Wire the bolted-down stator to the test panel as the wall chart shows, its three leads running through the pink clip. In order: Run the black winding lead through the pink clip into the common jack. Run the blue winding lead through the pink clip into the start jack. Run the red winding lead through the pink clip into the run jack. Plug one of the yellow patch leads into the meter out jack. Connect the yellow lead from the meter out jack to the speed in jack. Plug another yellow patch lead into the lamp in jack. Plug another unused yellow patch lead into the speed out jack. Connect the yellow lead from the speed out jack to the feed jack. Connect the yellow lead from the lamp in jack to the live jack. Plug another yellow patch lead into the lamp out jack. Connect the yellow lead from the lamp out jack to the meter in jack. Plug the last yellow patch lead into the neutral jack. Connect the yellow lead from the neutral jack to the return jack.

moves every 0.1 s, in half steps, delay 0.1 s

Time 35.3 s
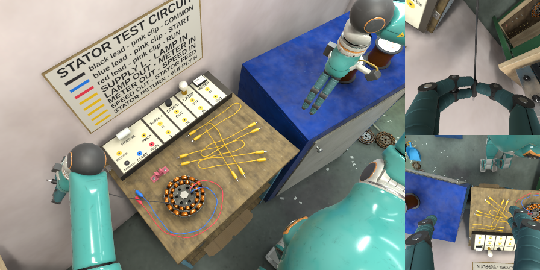C562 R576648361500600501433501426126t500425646i512574647m488574647e645618351 L400676307437578505490499400004t500514631i512494630m488493632e461640234

Lt500485488i500508495m500515489
hold
hold
hold
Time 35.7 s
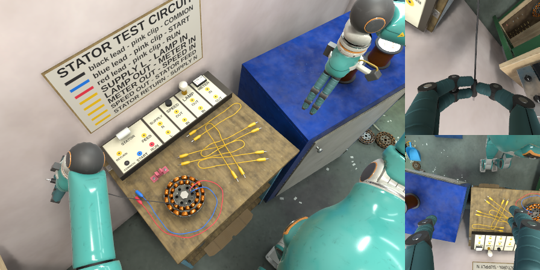C562 R576648361500600501433501426126t500425646i512574647m488574647e645618351 L400676307437578505490499400004t500514630i512494631m488493632e461641234

L497498501
L493496501
L487492500
L481490498
